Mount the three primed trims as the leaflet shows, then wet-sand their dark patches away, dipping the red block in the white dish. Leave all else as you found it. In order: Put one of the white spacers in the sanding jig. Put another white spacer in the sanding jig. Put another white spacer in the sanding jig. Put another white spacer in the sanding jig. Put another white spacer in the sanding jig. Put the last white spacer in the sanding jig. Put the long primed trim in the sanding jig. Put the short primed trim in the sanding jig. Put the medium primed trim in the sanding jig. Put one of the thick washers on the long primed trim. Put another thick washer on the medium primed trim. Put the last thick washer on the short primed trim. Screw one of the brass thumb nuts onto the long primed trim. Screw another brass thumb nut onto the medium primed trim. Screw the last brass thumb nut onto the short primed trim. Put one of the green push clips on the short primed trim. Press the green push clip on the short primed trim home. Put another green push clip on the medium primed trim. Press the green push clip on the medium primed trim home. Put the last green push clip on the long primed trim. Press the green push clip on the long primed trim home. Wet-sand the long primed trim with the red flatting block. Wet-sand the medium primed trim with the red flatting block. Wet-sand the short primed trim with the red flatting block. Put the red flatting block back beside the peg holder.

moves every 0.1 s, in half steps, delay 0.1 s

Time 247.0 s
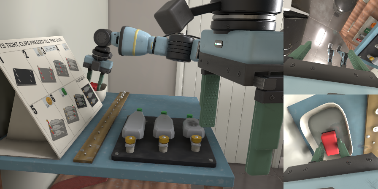C515 R448565511476597501597524492037e535518489 L526532319500600500484500599110e575498264

R500514500
R502500499
R500476500
R502454499
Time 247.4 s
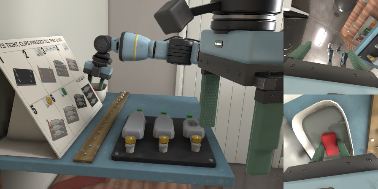C515 R448568511476597501597524492037e535520490 L526532319500600500484500599110e575498264

R510430490
R520422484499500498500e522464533
R532448476
R542482469501500497500
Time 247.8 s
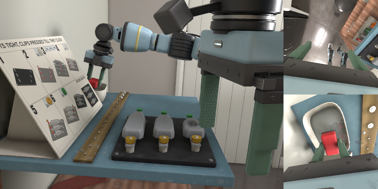C515 R450555509476597501597524492037e538515494 L526532319500600500484500599110e575498264

R545500467499500496500
R549500462
R563500450499500496500
R575500440498500494500
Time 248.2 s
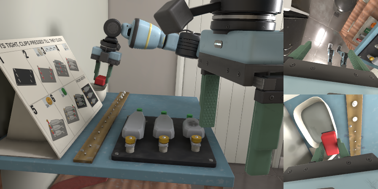C515 R461553501478598502597522492037e550516509 L526532319500600500484500599110e575498264

R579502435497500492500
R577502431497500492500e531500528
R576502430499500491500e526494521
R574500428499500491500
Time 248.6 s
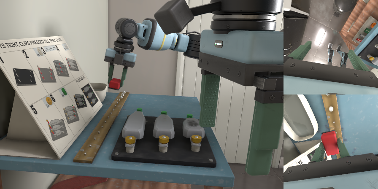C515 R476553488482598501598518492037e557517514 L526532319500600500484500599110e575498264

R573498426497498492500
R570500426497500492500
R569502424499500491500
R568500422500500493500
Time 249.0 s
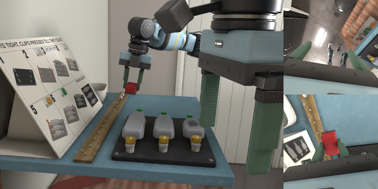C515 R492553473487599501599513492037e560517517 L526532319500600500484500599110e575498264

R569500424500500493500
R569500424497500492500
R568500422497500492500e480492485
R568500422500500493500e475490481
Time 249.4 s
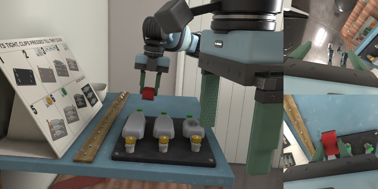C515 R508553456492600501599508492037e558517515 L526532319500600500484500599110e575498264

R569500424500498493500e470488474
R569500424498498494500
R569500424498500494500
R566506426498500494500
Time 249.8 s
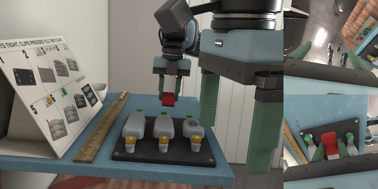C515 R525553438497600501600503492037e550514508 L526532319500600500484500599110e575498264

R559512434
R546520447
R526526470499500498500e483504482
R507526481e489502488
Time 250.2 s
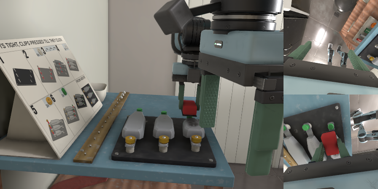C515 R537557425499600500600501492037e543515501 L526532319500600500484500599110e575498264

R496514455
R492506424
R492506409
R495506431
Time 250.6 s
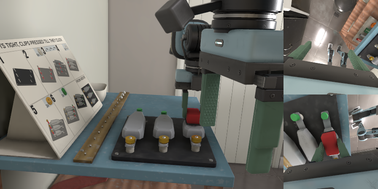C515 R536559416499600500600501492037e537514492 L526532319500600500484500599110e575498264

R500506500
R504506563
R507506592e553506589
R505506572
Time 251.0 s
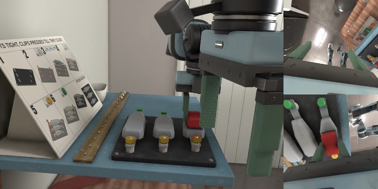C515 R536559413499600500600501492037e536514490 L526532318500600500484500599110e575498264

R499506503
R493506440
R491506412
R495506431
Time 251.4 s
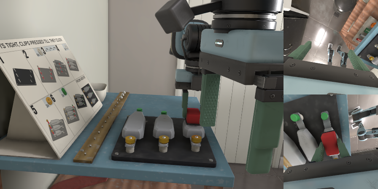C515 R536559416499600500600501492037e537514492 L526532319500600500484500599110e575498264

R500506500e501496502
R504506563
R506506590
R505506572
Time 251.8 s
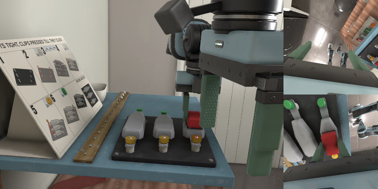C515 R536559416499600500600501492037e539514495 L526532319500600500484500599110e575498264

R499506503
R493506440
R491506412
R495506431e465496434
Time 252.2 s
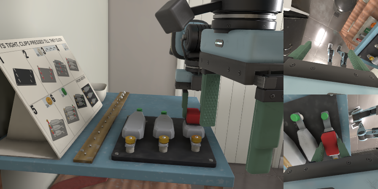C515 R536559416499600500600501492037e537514492 L526532319500600500484500599110e575498264

R500506500e501496502
R504506563
R506506590
R505506572
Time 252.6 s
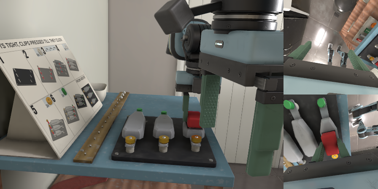C515 R536559413499600500600501492037e536514490 L526532318500600500484500599110e575498264

R501506502
R495506438
R491506412e450492415
R492502421e461490425
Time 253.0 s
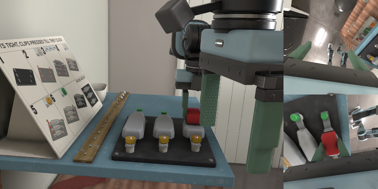C515 R536559413499600500600501492037e534514487 L526532319500600500484500599110e575498264

R494488456
R489472491
R467462515
R447462526
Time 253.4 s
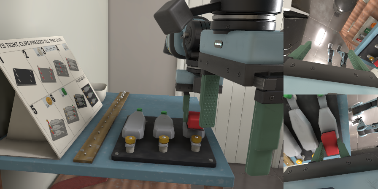C515 R535556405499600500600501492037e532512482 L526532319500600500484500599110e575498264

R440470529
R445480525
R459488518
R475492512
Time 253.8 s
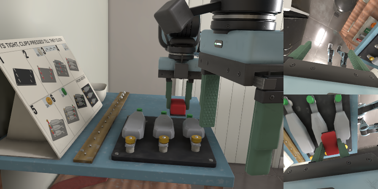C515 R522549411500600500600500492037e534510486 L526532319500600500484500599110e575498264

hold
hold
R500500500
hold
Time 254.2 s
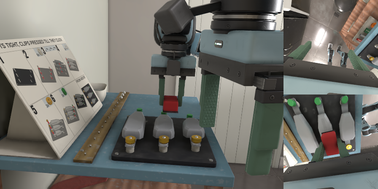C515 R520548413499600500600501492037e535510487 L526532319500600500484500599110e575498264

R497500507
R491502526
R481504551e522504540
R474504580500502500500e538506564
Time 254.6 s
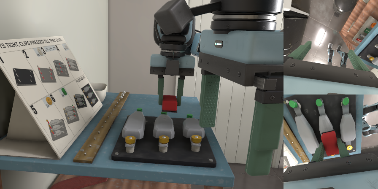C515 R518549416499600500600501492037e537511492 L526532319500600500484500599110e575498264

R468506599e547510570
R466508603e549512566
R466506603
R466506603
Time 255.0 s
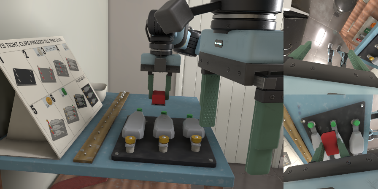C515 R511550438499600499600501492037e548514506 L526532319500600500484500599110e575498264

R466506603500502500500
R466506603
R466506603
R466506603501502502500
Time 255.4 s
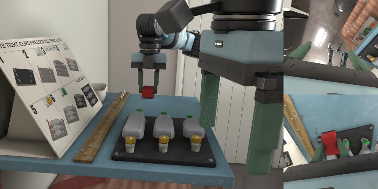C515 R503551460500600499600500491037e557517515 L526532319500600500484500599110e575498264

R466508603e530500523
R466508603e523496516
R465512601
R467526597
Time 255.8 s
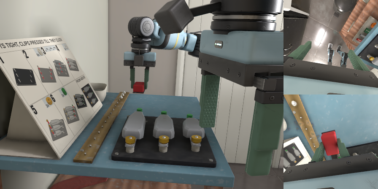C515 R497553480499600499599500490037e562517518 L526532319500600500484500599110e575498264

R472546587
R480566557
R489574529503502501500
R495560511
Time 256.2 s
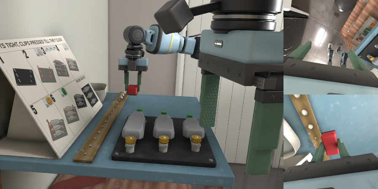C515 R490565499499600499599501490037e565521520 L526532319500600500484500599110e575498264

R499536503500500500513
R500516500
hold
hold
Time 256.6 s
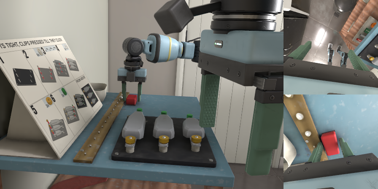C515 R490572500499600500599501489050e565522520 L526532319500600500484500599110e575498264

R499492498
R500474500
R502450499
R504424495e496476498
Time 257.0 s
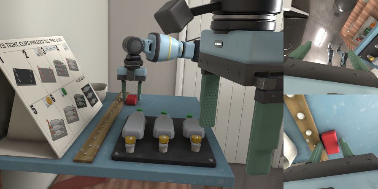C515 R490569500499600499599501489050e565522520 L526532319500600500484500599110e575498264

R508410487e498474497
R526420470e504478502
R537442458
R533466463
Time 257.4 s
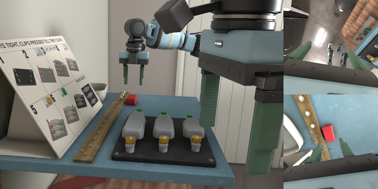C515 R494550495499600500599501489050e565516520 L526532319500600500484500599110e575498264

R523484473
R512496485
hold
R500500500
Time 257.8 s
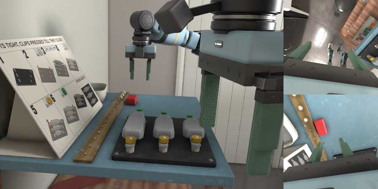C515 R498547490499600500599501489050e566516521 L526532319500600500484500599110e575498264

hold
hold
hold
hold
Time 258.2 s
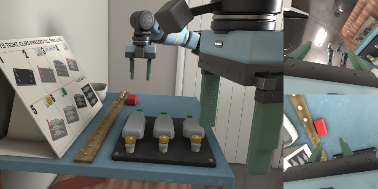C515 R498547490499600500599501489050e566516521 L526532319500600500484500599110e575498264

hold
hold
hold
hold
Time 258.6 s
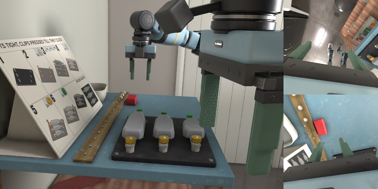C515 R498547490499600500599501489050e566516521 L526532319500600500484500599110e575498264

hold
hold
hold
hold
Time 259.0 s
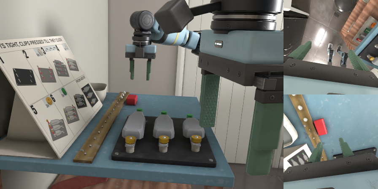C515 R498547490499600500599501489050e566516521 L526532319500600500484500599110e575498264

hold
hold
hold
hold
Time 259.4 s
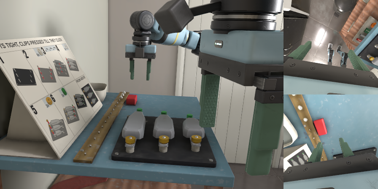C515 R498547490499600500599501489050e566516521 L526532319500600500484500599110e575498264

done
